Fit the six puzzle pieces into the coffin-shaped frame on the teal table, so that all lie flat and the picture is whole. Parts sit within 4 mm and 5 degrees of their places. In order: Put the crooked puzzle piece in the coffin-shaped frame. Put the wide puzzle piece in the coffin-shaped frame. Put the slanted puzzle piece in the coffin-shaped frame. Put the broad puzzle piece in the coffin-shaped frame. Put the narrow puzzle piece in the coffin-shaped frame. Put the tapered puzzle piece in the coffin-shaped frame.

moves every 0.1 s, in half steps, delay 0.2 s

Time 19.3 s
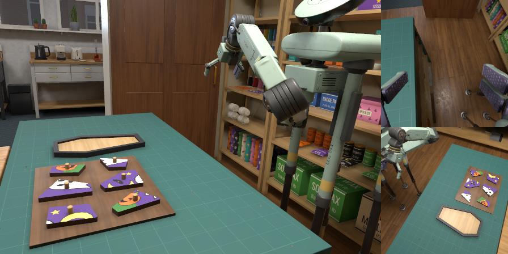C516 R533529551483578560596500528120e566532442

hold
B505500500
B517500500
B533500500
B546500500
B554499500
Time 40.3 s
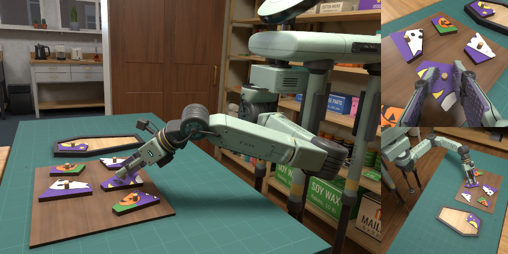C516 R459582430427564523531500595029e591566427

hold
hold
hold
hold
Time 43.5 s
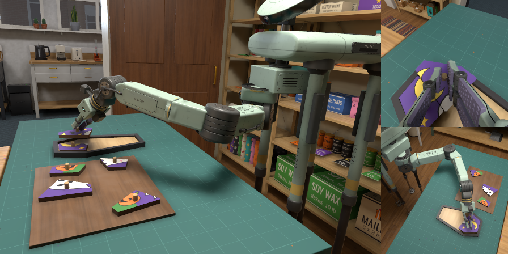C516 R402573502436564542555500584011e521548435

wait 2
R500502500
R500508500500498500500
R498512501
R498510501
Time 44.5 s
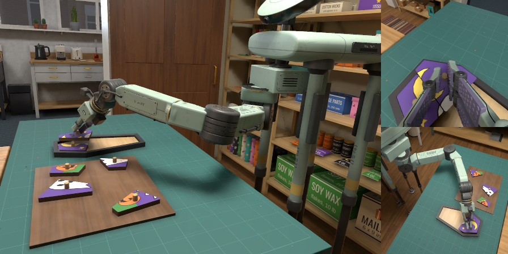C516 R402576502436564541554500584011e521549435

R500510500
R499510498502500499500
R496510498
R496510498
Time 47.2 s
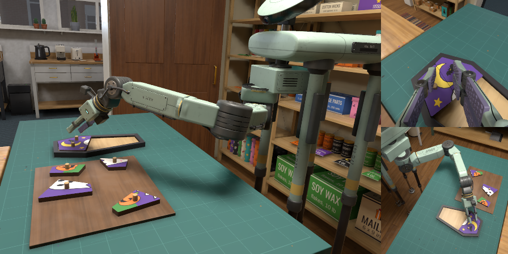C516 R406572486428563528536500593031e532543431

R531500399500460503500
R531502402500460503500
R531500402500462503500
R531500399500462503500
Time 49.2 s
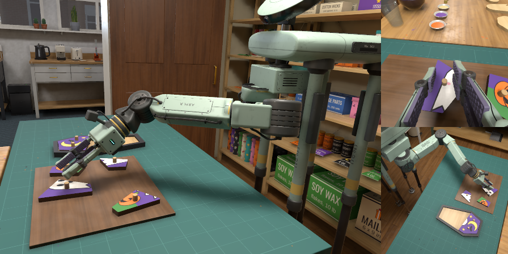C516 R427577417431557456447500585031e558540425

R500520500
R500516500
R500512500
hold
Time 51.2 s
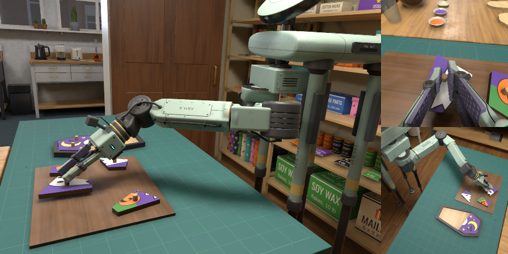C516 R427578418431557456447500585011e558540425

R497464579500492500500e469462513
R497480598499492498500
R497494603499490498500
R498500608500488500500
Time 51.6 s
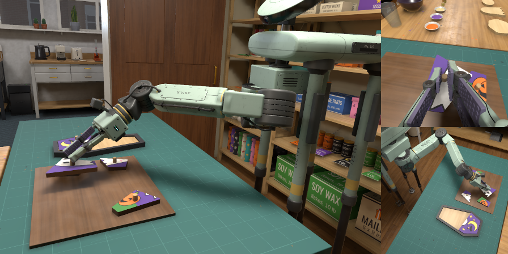C516 R427570433433557453443500582011e552533428

R496500609500490500500
R496500609500490500500e419508523
R497500606500490500500e413514528
R498502610500490500500
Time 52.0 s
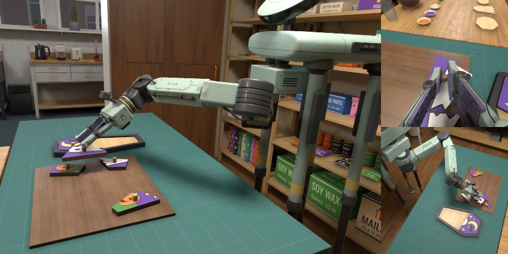C516 R426570456437557448437500577011e536531433

R498500610500490500500
R498500608500490500500
R498502602502490499500
R498506592502490499500e426484564
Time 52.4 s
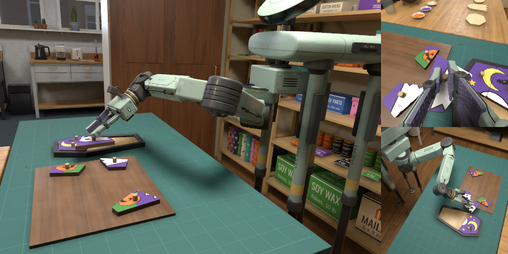C516 R426570479440557443431500572011e518530443

R497512576500492500500e442480558
R498514547
R500514524
R499508508
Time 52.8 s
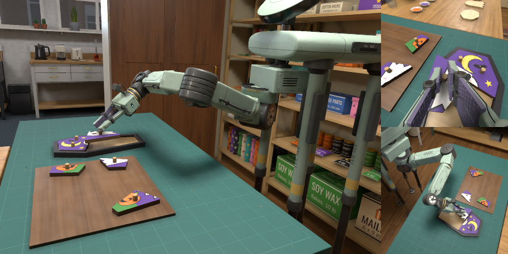C516 R426572496444557440427500568011e505527454

hold
hold
R500502500
R500508500
R500512500
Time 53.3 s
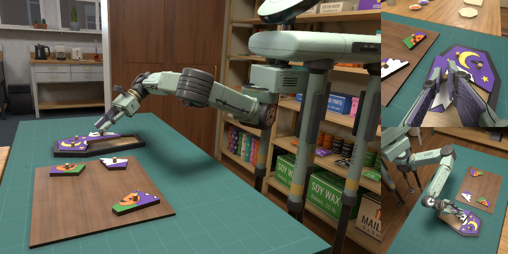C516 R426573497444557440427500569011e504528455

R500512500
R500512500
R500512500
R500512500
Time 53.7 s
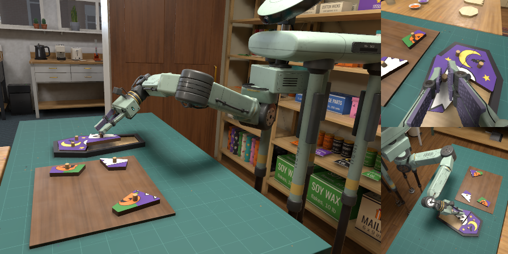C516 R426576497444557440427500569011e504529455

R500510500
R500510500
R499510498
R497510500
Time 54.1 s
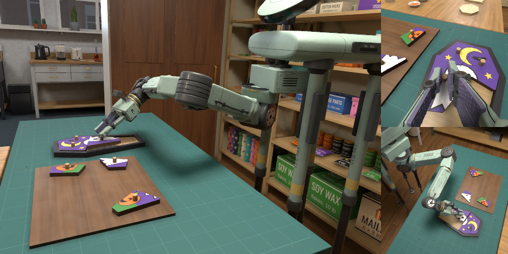C516 R426578497444557440427500569011e503530455

R496510498
R497508497
R500508497
hold
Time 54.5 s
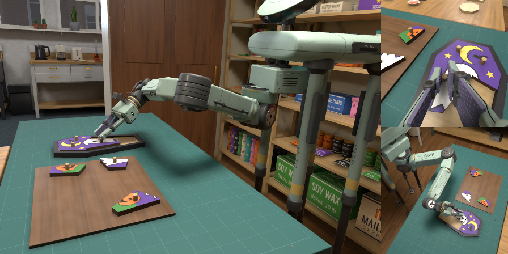C516 R425580496444557440427500569011e503531455

R500502500
hold
hold
R500500500500498500520
hold
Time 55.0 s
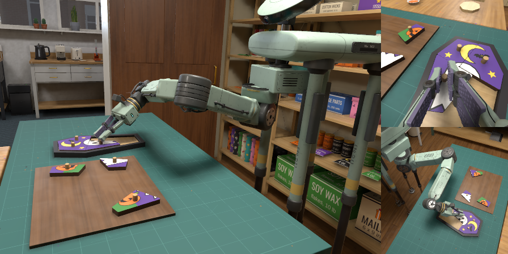C516 R425581496444557440427500569011e503532454

R500500500500500500500
hold
hold
hold
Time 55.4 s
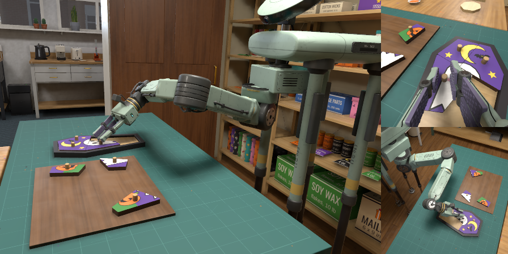C516 R425581496444557440427500568029e503532455

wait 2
R500490500
R502478499
R505466493500496500500
R511460482500490500500
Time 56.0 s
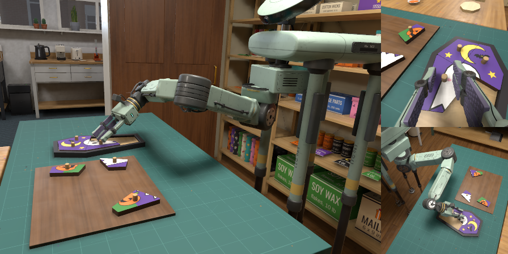C516 R425580496444557440427500568031e503531455

R520466465502482499500
R528480450503476497500
R534490439503470497500
R538496430503466497500
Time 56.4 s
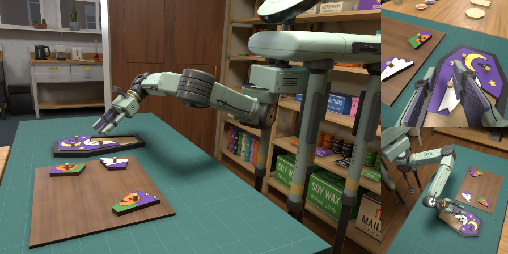C516 R428573491450558436421500561031e506528453

R539498429505464496500e524490485
R539500432506466498500e531472489
R539500432504466499500e531478487
R537502433504466499500e525494483
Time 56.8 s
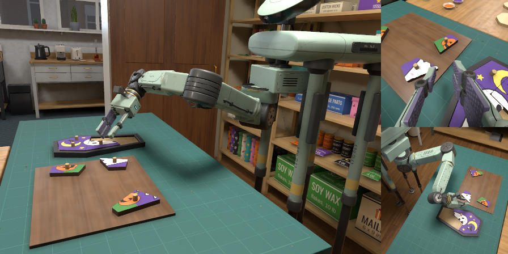C516 R436572476468561428408500540031e512525449

R533510440503470497500
R524516455502478499500
R516518473502486499500
R508518488
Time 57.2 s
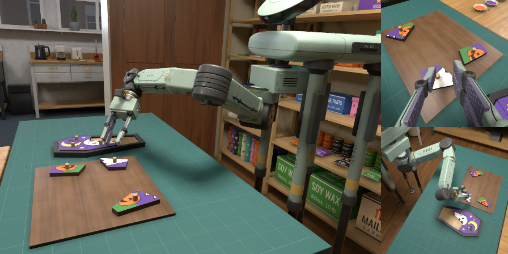C516 R444573463486564424402500518031e517525446

R502512496500498500500
hold
R500500500
hold
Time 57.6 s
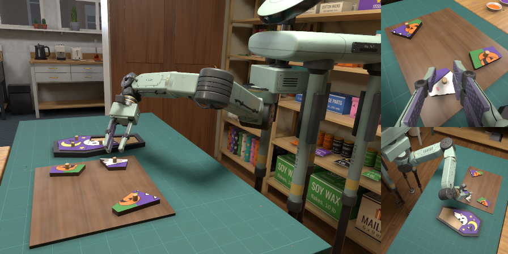C516 R445576460489564424401500514031e517526445

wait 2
R500510500e498498501
R500520500e498494504
R500524500e498490507
R500520500e498490507
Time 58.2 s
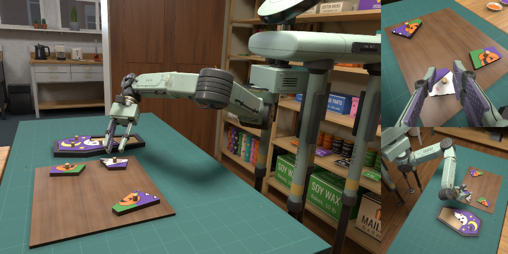C516 R445578460489564424401500514031e517526445

R500514500e498496504
R500512500
hold
hold
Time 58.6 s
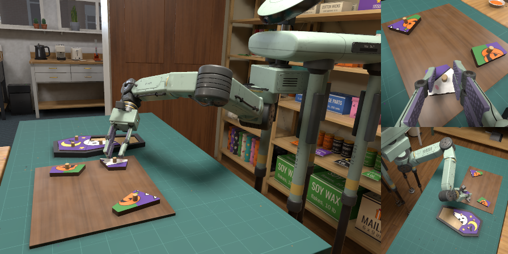C516 R445581460489564424401500514031e516525446

R500500500500498500469
hold
hold
hold
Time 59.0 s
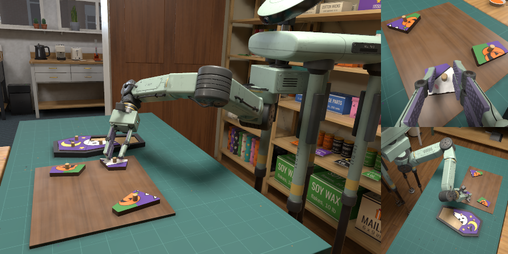C516 R445582460490564424401500513029e516525446

hold
hold
hold
hold
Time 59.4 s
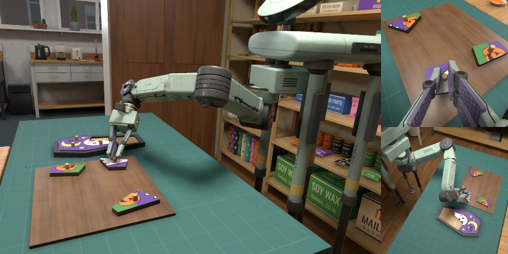C516 R445582460490564424401500513011e516525446

hold
hold
R501488502
R500476503500502500500
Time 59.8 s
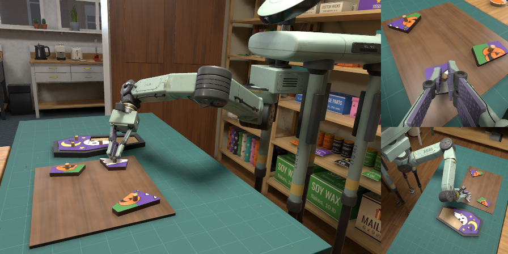C516 R445582460490564424401500513011e516525446

R498462504500506500500
R497454505500510500500
R496456511500518500500
R495466515500528500500
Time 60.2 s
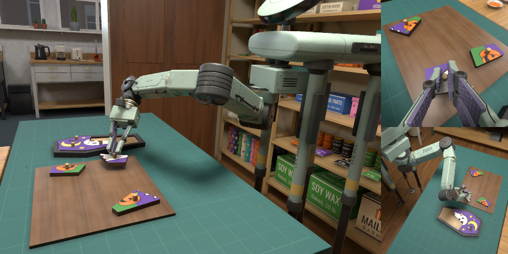C516 R445576460488564424401500516011e518521446

R493480519500534500500
R491494521500538500500
R491502521500538500500e532512475
R490502522500540500500e528536465
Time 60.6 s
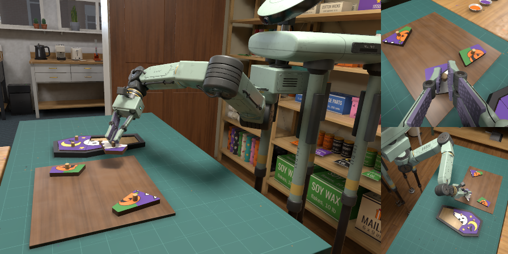C516 R444570464472564429407500536011e525518444

R490500522500538500500e528536465
R491500521500540500500
R491500521500538500500
R491500521500540500500e535534473
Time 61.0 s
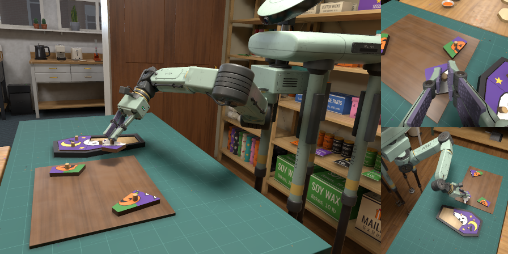C516 R441570469453564440421500562011e531524437

R490500522502540499500e529556467
R489500520502538499500e530550471
R489500520501538502500
R491500521500538503500
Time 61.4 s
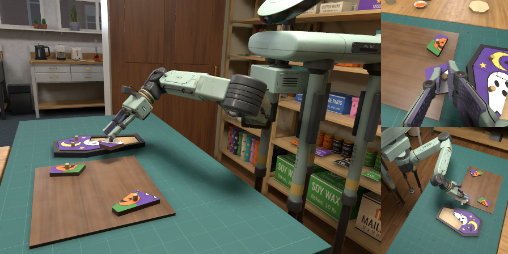C516 R439570474437565456443500582011e538533431

R491500521500540500500
R489502520500540500500e537524484
R489500520500540500500e538510489
R491500521500538500500e533512490
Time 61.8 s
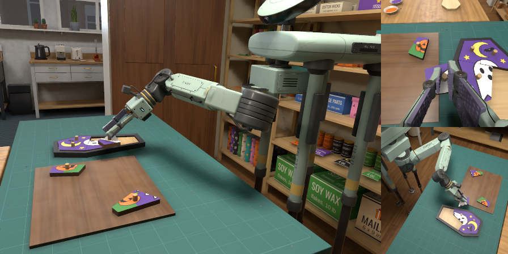C516 R437570478427564476469500595011e545539428

R489500520500540500500e526520491
R489500520503540500500
R489500520503540500500
R489500520500540500500
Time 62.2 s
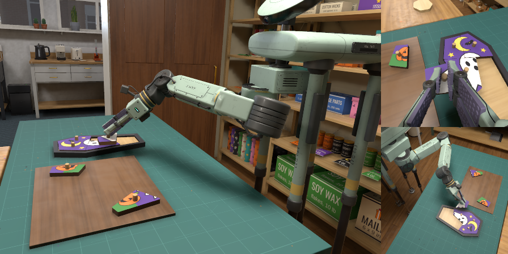C516 R435570483423564498498501600011e551542426

R489500520500538500500
R489500520500538500500
R489500520500540500500
R489500520500540500500
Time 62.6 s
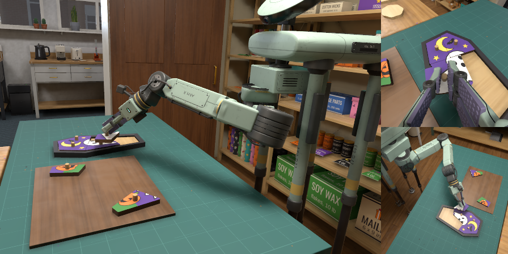C516 R433570487426564520526500596011e551548425

R489500520500538500500
R489500520500538500500
R487500522500540500500
R487502522500540500500
